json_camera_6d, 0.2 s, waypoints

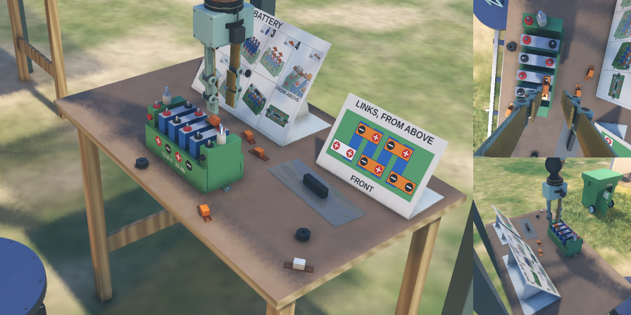R -35 -140 1660, -3 84 54, 78 -33 54, 44. Base. Camera 1787, 3 -83 -55
{"arm": {"position": [-0.035, -0.140, 1.660], "rotation": [-0.629, -0.437, 0.643, 0.777, -0.326, 0.539], "gripper": 0.044}, "base": [0.000, 0.000, 0.000]}

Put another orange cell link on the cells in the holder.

{"arm": {"position": [-0.002, -0.143, 1.679], "rotation": [-0.650, -0.430, 0.626, 0.759, -0.334, 0.558], "gripper": 0.044}, "base": [0.000, 0.000, 0.000]}
